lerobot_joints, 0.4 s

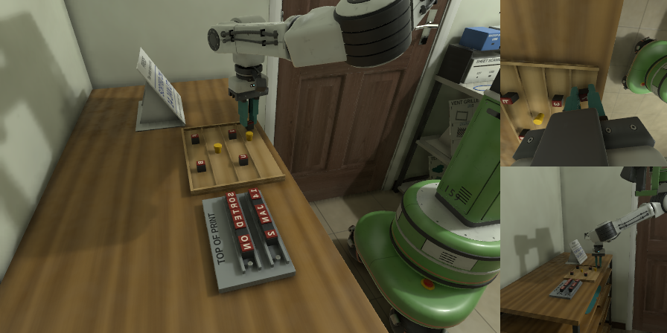R joints -44 69 104 100 -66 -81 10, 735 -87 40, 1 0 -100, -94 -33 -1, 19. Torso joints 532. Base. Camera 863 634 412, -15 -79 -59, -98 18 0
{"j1.pos": -43.7, "j2.pos": 68.8, "j3.pos": 103.9, "j4.pos": 100.2, "j5.pos": -66.1, "j6.pos": -80.8, "j7.pos": 9.8, "grip.pos": 20, "t1.pos": 532.4, "forward.pos": 0.0, "left.pos": 0.0, "turn_left.pos": 0.0}

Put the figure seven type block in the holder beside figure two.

{"j1.pos": -44.1, "j2.pos": 71.2, "j3.pos": 101.2, "j4.pos": 103.1, "j5.pos": -68.9, "j6.pos": -83.9, "j7.pos": 8.7, "grip.pos": 0, "t1.pos": 532.4, "forward.pos": 0.0, "left.pos": 0.0, "turn_left.pos": 0.0}
